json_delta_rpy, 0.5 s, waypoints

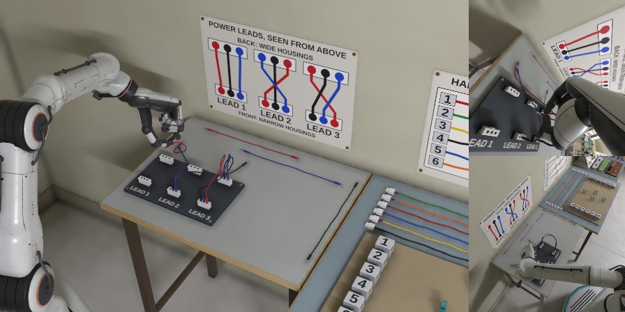R 611 236 916, -10 -55 -83, 99 4 -14, 0, tips 25 55 155, 27 74 157, 9 64 89, -14 61 79, -31 59 73. Base. Camera -66 -1007 2030, 45 62 -64, 78 -62 -6

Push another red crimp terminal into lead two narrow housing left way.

{"arm": {"position": {"x": -31.7, "y": -41.6, "z": -38.0}, "rotation": {"roll": -30.5, "pitch": -9.3, "yaw": 20.9}, "thumb": {"thumb_x": 1.6, "thumb_y": 9.5, "thumb_z": -5.1}, "index": {"index_x": 1.5, "index_y": -8.4, "index_z": -5.0}, "middle": {"middle_x": 0.0, "middle_y": -0.6, "middle_z": 0.3}, "ring": {"ring_x": -0.7, "ring_y": -0.2, "ring_z": 0.0}, "little": {"little_x": 0.7, "little_y": -0.2, "little_z": 0.6}}}
